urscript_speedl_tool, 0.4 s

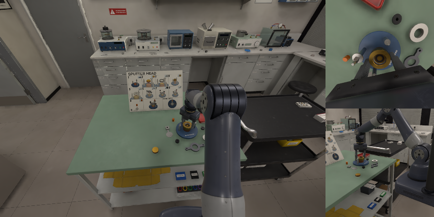R 160 611 562, 1 100 0, 76 -1 -65, 58. Base. Head 3 40. Camera 674, 0 65 76, 100 0 0

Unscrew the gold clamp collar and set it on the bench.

speedl(in_tool([0.001, 0.001, -0.001, 0.01, 0.00, -1.97]), a=5)
rq_move(128)
set_base([0.000, 0.000, 0.000])
set_head([0.00, 0.00])
